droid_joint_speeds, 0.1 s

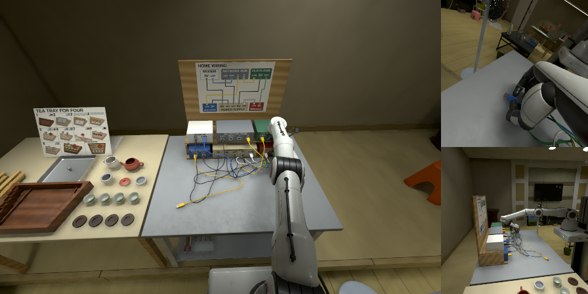R joints 14 80 27 -80 142 102, 648 -268 8, -10 -16 -98, -98 -18 12, 2, tips 24 48 155, 26 81 156, 9 62 97, -14 58 86, -31 57 78. Torso joints 520. Base. Head -2 42. Camera 27 153 794, 74 -3 -67, -3 -100 0

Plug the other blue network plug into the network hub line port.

[0.00, 0.00, 0.00, 0.00, 0.00, 0.00, 1.00, 0.000, 0.000, 0.000, 0.000, 0.000, 0.000, 0.000, 0.000, -0.018, -0.009, 0.008, -0.007, 0.000, 0.000, 0.000, 0.000, 0.000, 0.000, 0.00, 0.00, 0.00]
